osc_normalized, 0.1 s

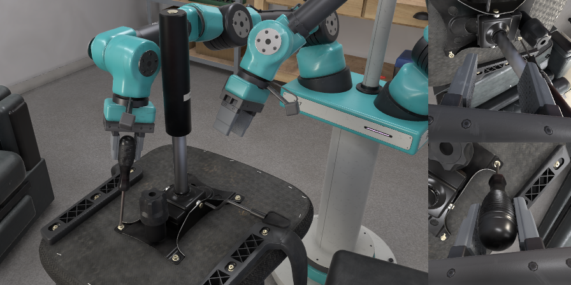R 895 -113 968, 28 5 -96, 83 -51 22, 33. L 720 16 1000, 47 -13 -87, 88 8 47, 49. Camera 1319 519 1450, -63 -57 -53, -67 74 0

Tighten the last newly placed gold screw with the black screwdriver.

[-0.001, -0.004, 0.000, 0.088, 0.014, -0.294, 1.00, 0.000, 0.000, 0.000, 0.000, 0.000, 0.000, -0.05]
